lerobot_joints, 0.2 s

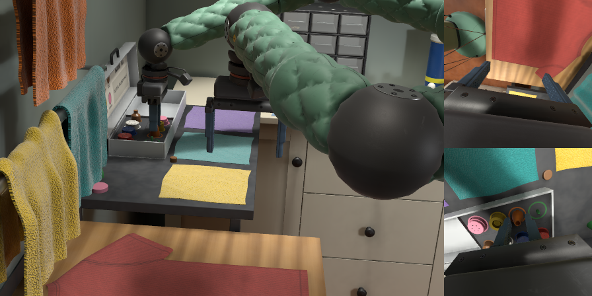R joints 99 49 -116 82 99 -71 30, 888 -423 70, 0 0 -100, 0 100 0, 30. L joints 99 50 -93 125 97 -90 -15, 620 160 252, 0 0 -100, 100 0 0, 110. Torso joints 678. Base. Camera 562 1331 708, 8 -93 -37, -99 -10 4
{"right_j1.pos": 98.9, "right_j2.pos": 49.0, "right_j3.pos": -116.4, "right_j4.pos": 82.0, "right_j5.pos": 98.7, "right_j6.pos": -71.0, "right_j7.pos": 30.1, "right_grip.pos": 27, "left_j1.pos": 99.4, "left_j2.pos": 50.1, "left_j3.pos": -92.5, "left_j4.pos": 124.9, "left_j5.pos": 97.3, "left_j6.pos": -90.3, "left_j7.pos": -15.3, "left_grip.pos": 100, "t1.pos": 678.1, "forward.pos": 0.0, "left.pos": 0.0, "turn_left.pos": 0.0}

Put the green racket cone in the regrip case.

{"right_j1.pos": 100.1, "right_j2.pos": 49.4, "right_j3.pos": -115.6, "right_j4.pos": 82.6, "right_j5.pos": 98.9, "right_j6.pos": -72.8, "right_j7.pos": 30.2, "right_grip.pos": 27, "left_j1.pos": 99.4, "left_j2.pos": 50.1, "left_j3.pos": -92.5, "left_j4.pos": 124.9, "left_j5.pos": 97.3, "left_j6.pos": -90.3, "left_j7.pos": -15.3, "left_grip.pos": 100, "t1.pos": 678.1, "forward.pos": 0.0, "left.pos": 0.0, "turn_left.pos": 0.0}
